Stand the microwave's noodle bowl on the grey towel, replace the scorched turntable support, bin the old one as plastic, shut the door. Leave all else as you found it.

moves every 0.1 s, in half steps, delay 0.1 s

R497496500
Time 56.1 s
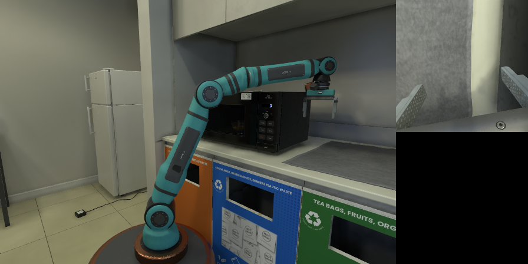C511 R644530505500600500419500559110

E492503
E471512
E439524
E405538
E375550
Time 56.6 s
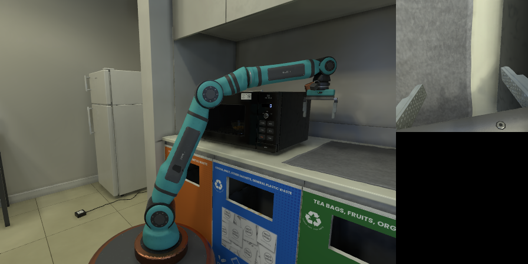C511 R644529505500600500419500559110

E355559
E345563
E346562
E360556
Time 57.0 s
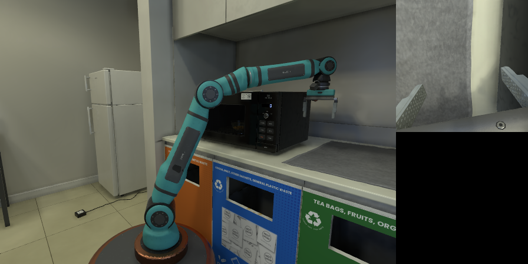C511 R644529505500600500419500559110

E384546
E417533
hold
hold
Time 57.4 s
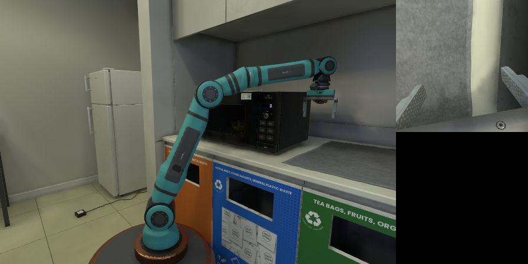C511 R644529505500600500419500559110

hold
hold
hold
hold
hold
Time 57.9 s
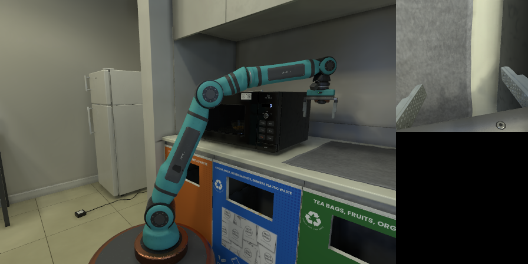C511 R644529505500600500419500559110

hold
B496497501
B490494503
B482489506
B476485508
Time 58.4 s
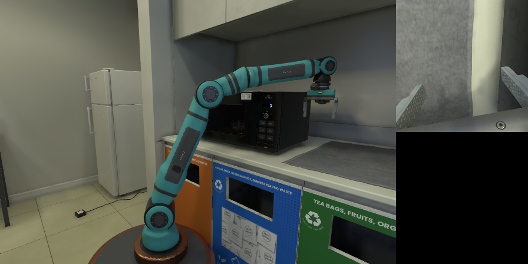C511 R644530503500600500419500559110

B471481510
R497498500 B466478511
B460475513
B455472514
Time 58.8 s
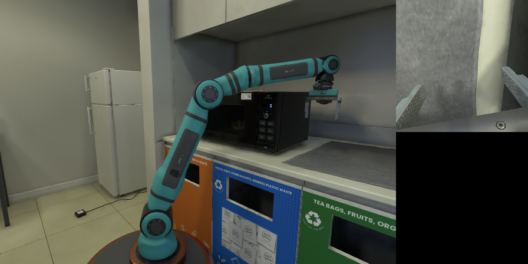C511 R642530494500600500417500556110

B451468516
B447465517
B443463519
B440462519
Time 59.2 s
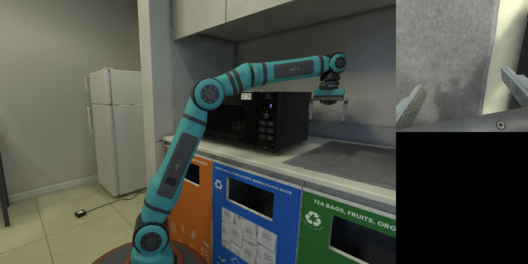C511 R639530479500600500415500553110

B438460520
B437459521
B436458522
B435458521
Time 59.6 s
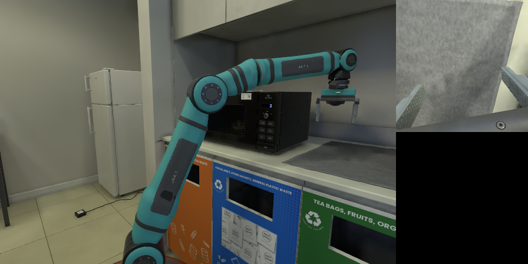C511 R637530460500600500412500548110

B435458521
B436458521
B437459521
B439460520
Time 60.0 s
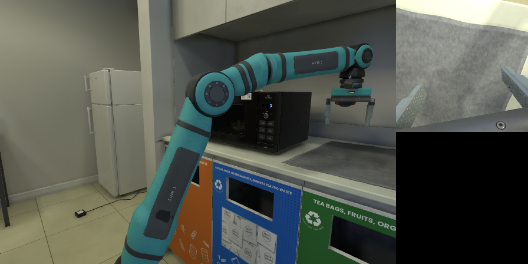C511 R636530440500600500409500542110

B442462519
B445465518
B449467517
B453470515
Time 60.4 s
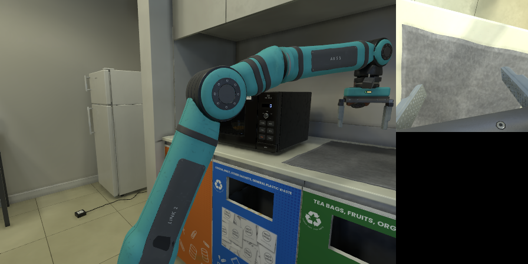C511 R636530423500600500407500537110

B457473514
B462476512
B468479511
B474483508
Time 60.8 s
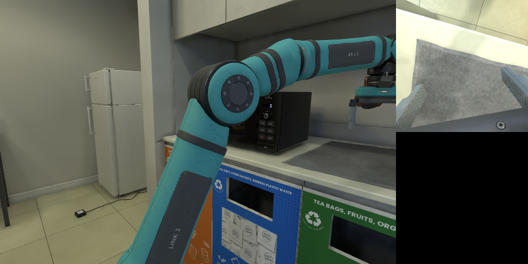C511 R636529410500600500406500534110

B480488507
B486492505
B492495503
hold
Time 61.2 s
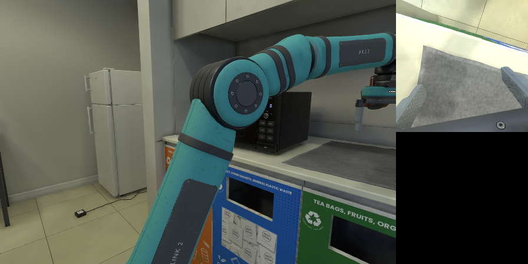C511 R637530405500600500405500532110

hold
hold
hold
hold
R479500507506502498460
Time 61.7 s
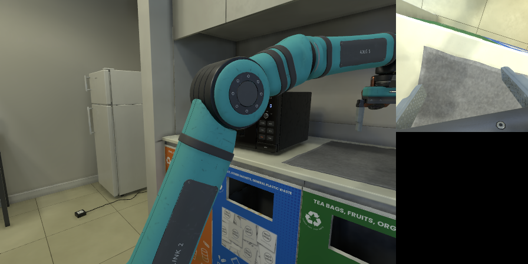C511 R637530404500600500405500532110

R460502518513502494460
R429504535521504489460
R407506545527506486460
R390508555533508484465
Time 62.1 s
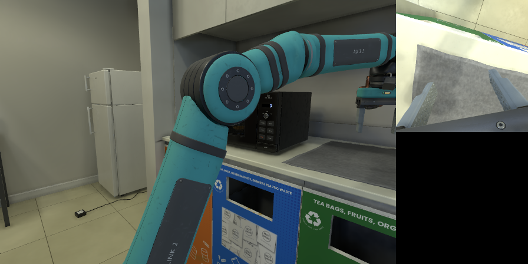C511 R632530407502600505406501533069

R381510560536508483500
R374510562540508481500
R372508563540508480500
R372508562539508480500
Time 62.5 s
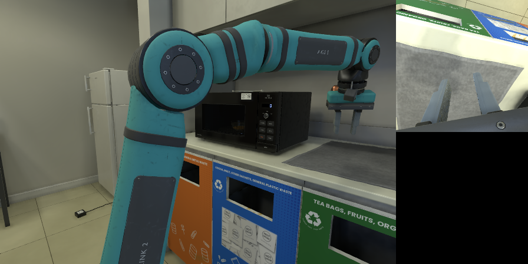C511 R613532417512596524407503537034

R374508562540508481500
R372508562540508481500
R372506562540508482500
R372506562540508481500
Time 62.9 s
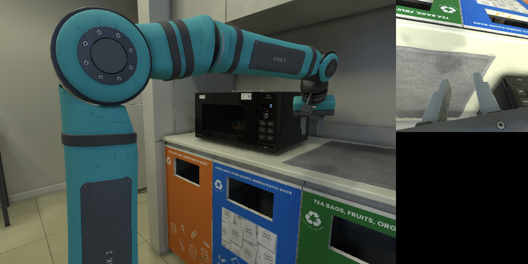C511 R593534427524587543410504543034

R373506560540508482500
R373506560540508482500
R372504561540508481500
R372504561540508481500
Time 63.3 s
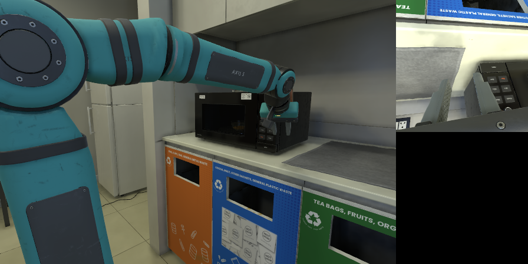C511 R572536438536572560412504548034

R374504558539508480500
R383504553537508483500
R395502547533506485500
R418502538526504488500
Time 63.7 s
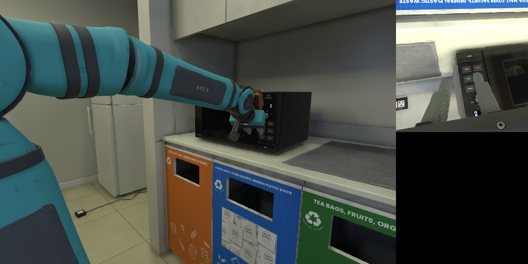C511 R552537447546553571415502553034

R441500527519502492500
R465500516511500495500
hold
R494498502
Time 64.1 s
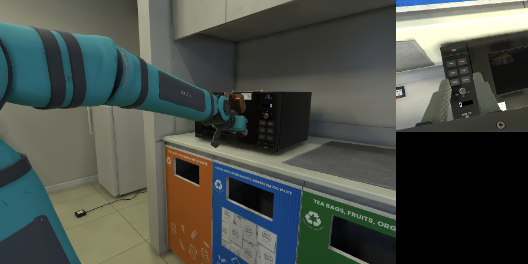C511 R541537453551541576417500555034

hold
hold
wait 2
R499496496
hold
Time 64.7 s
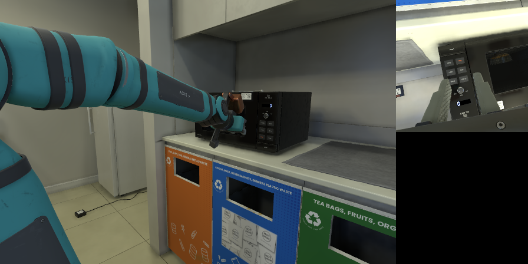C511 R540537453550541576417500555034

hold
hold
R499498498
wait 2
R512506511498500501466
R527518526
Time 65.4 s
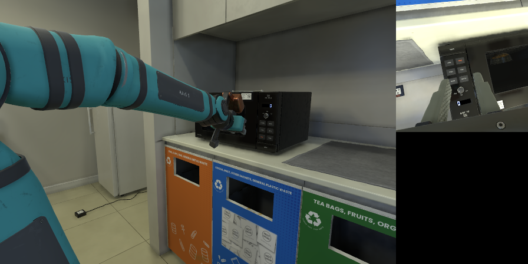C511 R540537453550541576417500555034

R550534546497502502500
R565544562498502504500
R579552575495504503500
R586558582493502504500
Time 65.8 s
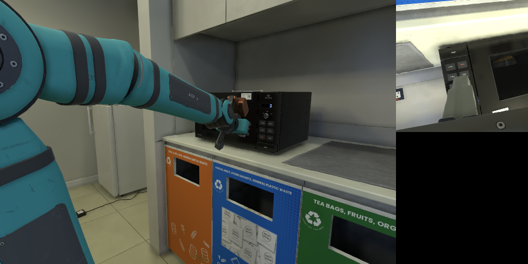C511 R546542459550542575417500556000

R590560584493504504500
R592560585493504505500
R591560586495504503500
R588560585495502503500
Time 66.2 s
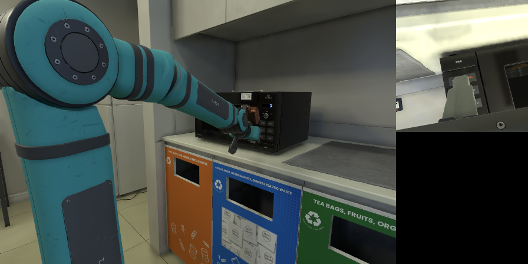C511 R561552473551547573418500557000

R581554580497502502500
R572542574
R556526561
R544514547500500500500
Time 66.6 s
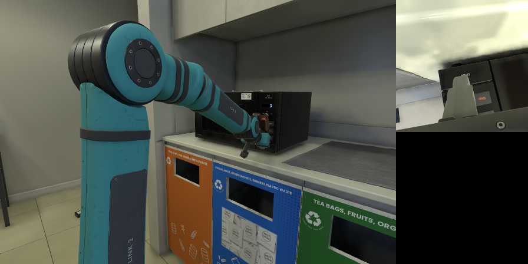C511 R575562488551550571419500558000

R532504534
R525498524
R513498515
R510498510
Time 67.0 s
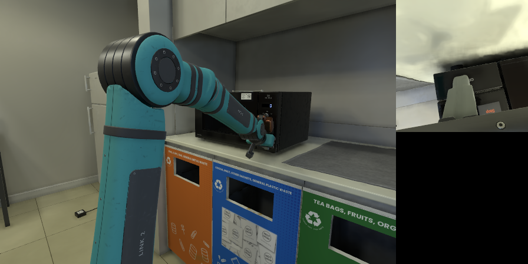C511 R581564494550550570419500558000

hold
hold
hold
hold
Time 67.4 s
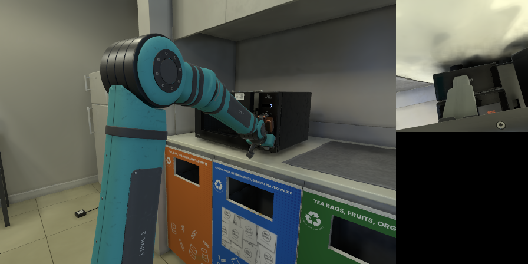C511 R582564495550550570419500558000

hold
hold
hold
hold
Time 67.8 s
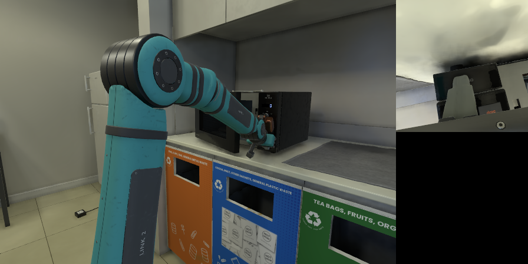C511 R582564495550550570419500558000

hold
hold
hold
R496490488498500501500
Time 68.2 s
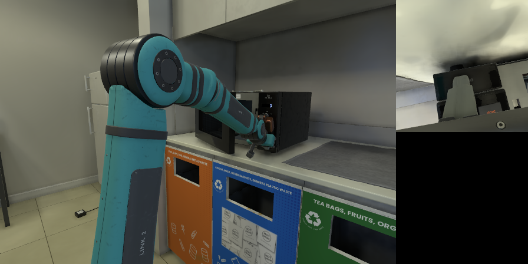C511 R582564495550550570419500558000

R486480470497498502500
R473462445493496505500
R462446429492492506500
R458418427489488505500
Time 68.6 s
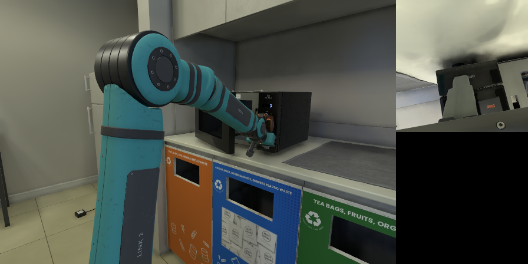C511 R581562491549552570418500558000

R464394437487484506500
R477376462487480506500
R487366482487478506500
R493362492487478505500
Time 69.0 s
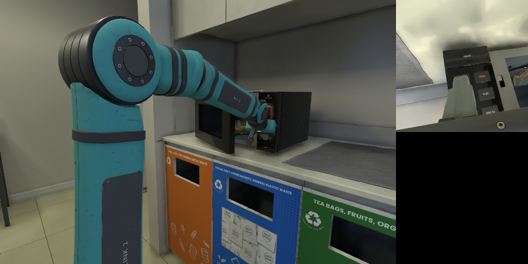C511 R575547481542558570414501551000

R495360496488478507500
R496360496488478506500
R495360498487476506500
R494362507487476506500
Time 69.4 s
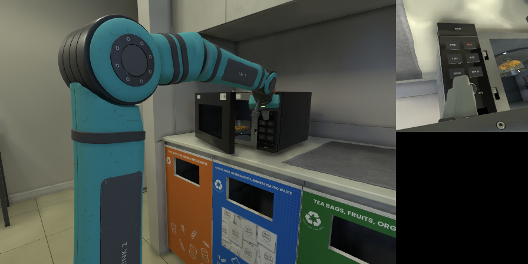C511 R574524480531565570408501539000

R488364520489474504500
R480380547489474504500
R471398574490474503500
R461426602492474502500
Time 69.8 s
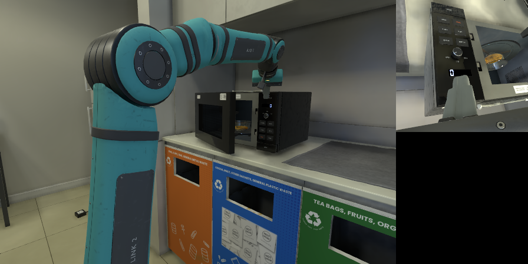C511 R573502483519571568403501526000

R457450617494476501500
R452480621496478501500
R449510615498480502500
R444554585500484502500
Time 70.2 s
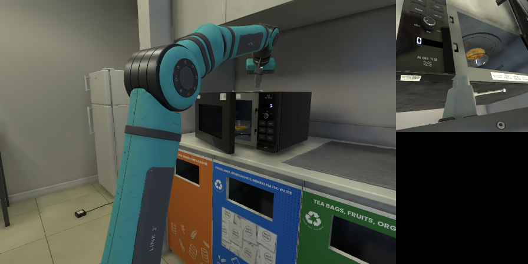C511 R567492501508574567401501512000

R438582546500488502500
R418576500
R396550469502498500500
R378522453502504500500
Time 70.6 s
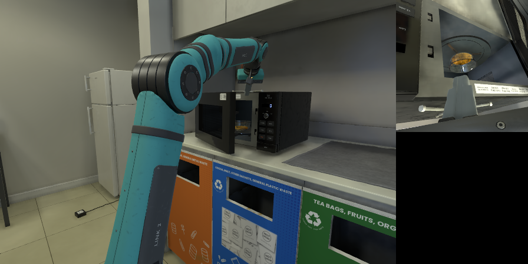C511 R557503511503575567400500504000

R370508451500506500500
R366502456500506500500
R364500466498506500500
R362498473500508500500
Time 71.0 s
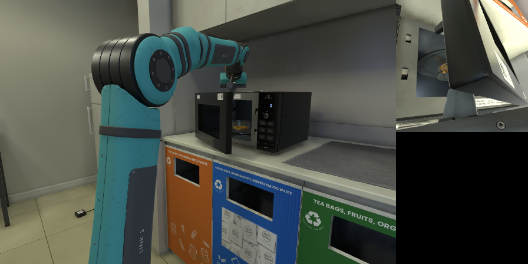C511 R536506504504574567400500507000

R362498482500508500500
R361498490500508500500
R361498498502508500500
R362498508502508500500
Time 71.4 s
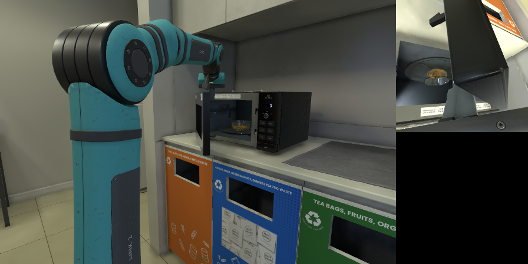C511 R514506501508574567401500511000

R363498514502508500500
R364496523502508500500
R365498531504510499500
R367498543504510501500
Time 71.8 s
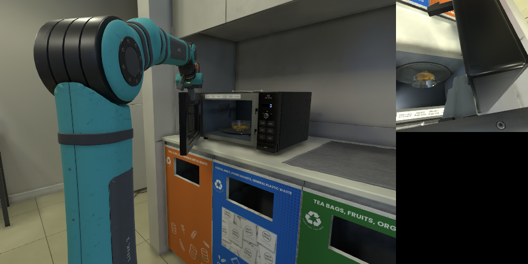C511 R491506503512573567401501516000

R371498550506508501500
R375498560506508501500
R381496564506508499500
R394498567504508499500
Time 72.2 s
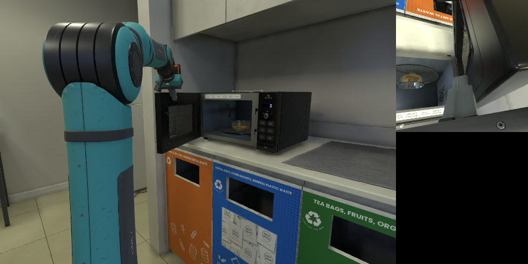C511 R469506511515572568402500522000

R410496563504506499500
R434498550504506499500
R455496533
R476496517
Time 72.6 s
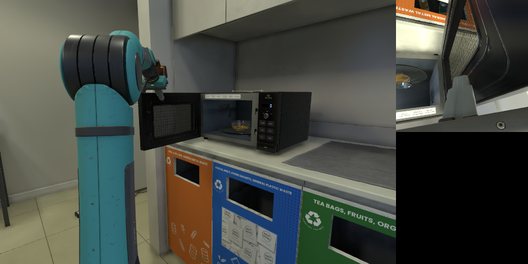C511 R453507522519570569404501526000

hold
hold
hold
hold
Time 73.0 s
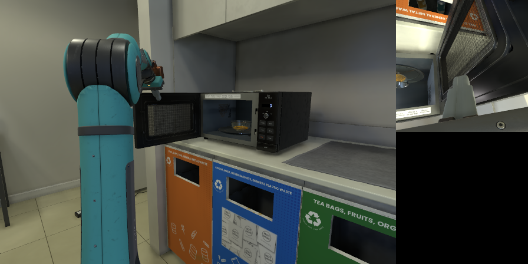C511 R450507525520569569404501527000

hold
hold
R503496497
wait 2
R522500490501500496534
R543506482501500489500
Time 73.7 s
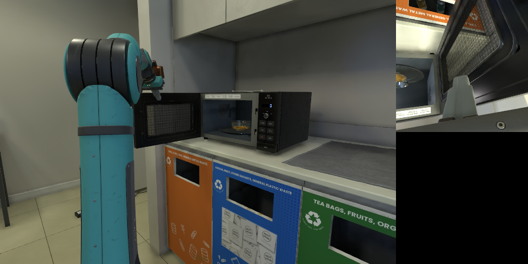C511 R450506525520569569404500527000

R577516470501498481500
R598524466499498473500
R615532472496494464500
R617536482491490459500
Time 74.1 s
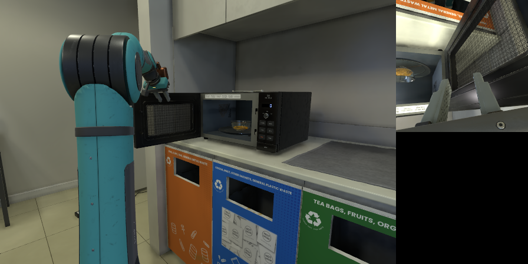C511 R460509521525567570404509526034

R608538500486486456500
R596538511483484457500
R584536520482484457500
R580536523481484457500
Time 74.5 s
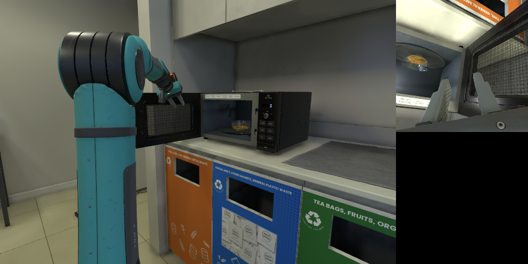C511 R478515520536564568407533518034

R579534524481484457500
R580532524480482458500
R580532523480482458500
R579534526480482457500
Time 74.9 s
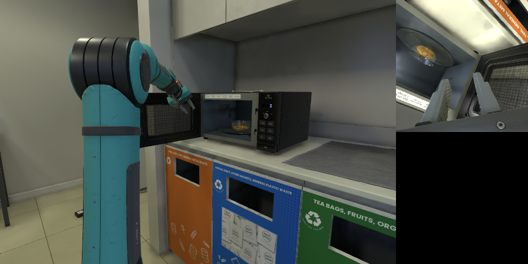C511 R491522525545562565417556504034

R582534530480484458500
R588534536480484459500
R598534546480484462500
R608534559480484464500
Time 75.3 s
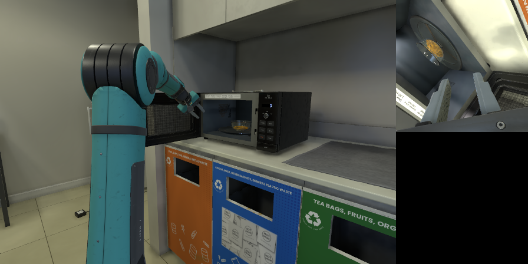C511 R505528530553557562433574489034

R612530572483486469500
R615526580483488474500
R612524584484490480500
R610522584486490484500
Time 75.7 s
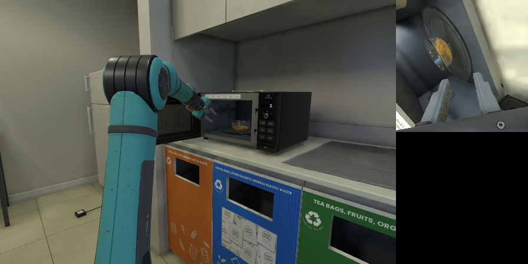C511 R523533541558554561450583475034

R601518581488492486500
R589516572489494488500
R568510556493496490500
R549506538495496493500
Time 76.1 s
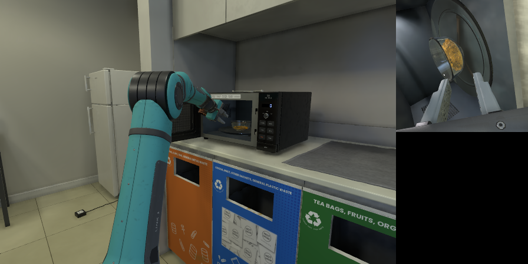C511 R540537555560554559458584465034

R528500520
hold
hold
hold
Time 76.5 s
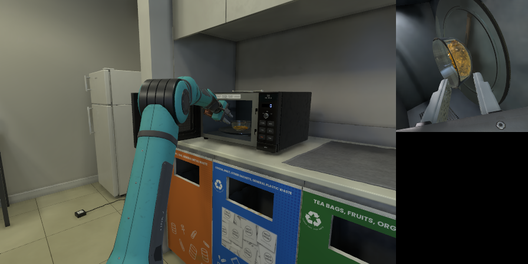C511 R547538561560554559461584463034

hold
hold
R499498499
R496498499
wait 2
R500498497
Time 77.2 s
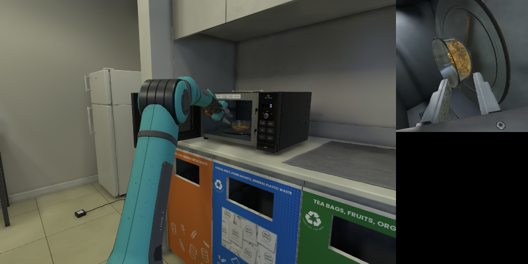C511 R546539561560554559462584463034

hold
hold
R510504507499500501500
R519510515497500503500
R530520526493500504500
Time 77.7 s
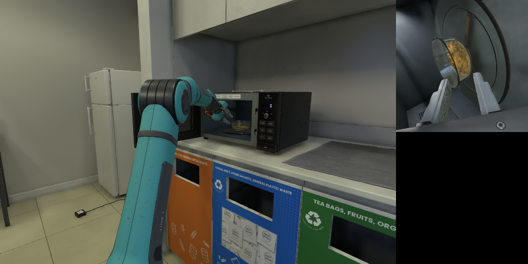C511 R547539561560554559461584463034

R537524533493500507500
R540528533494500506500
R540534534496500504500
R533536529494500506500
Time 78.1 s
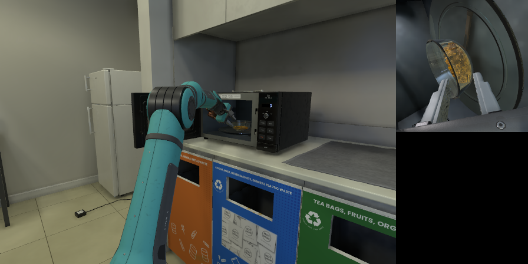C511 R553544567558558557458581459034

R526536525493500507500
R519530515492500509500
R510522507492500509500
R499510496493500507500
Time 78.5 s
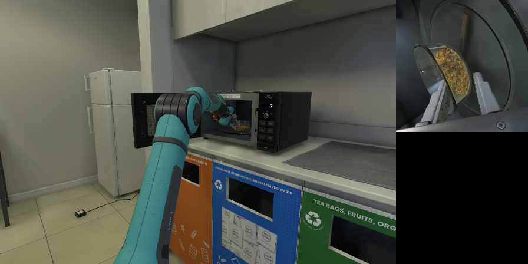C511 R557550571556563554455578456034

R489504486493500507500
R473498473489500511500
R462494462485500516500
R453490454482500519500
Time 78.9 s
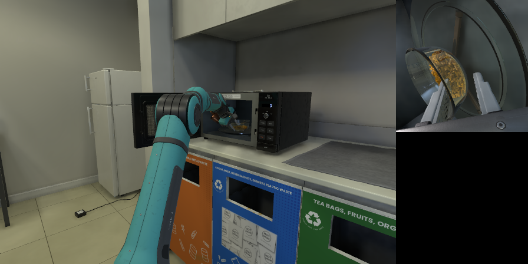C511 R555551569552568551451573452034

R451488450482500519500
R453490451483500517500
R456492454486500514500
R457496458490500510500
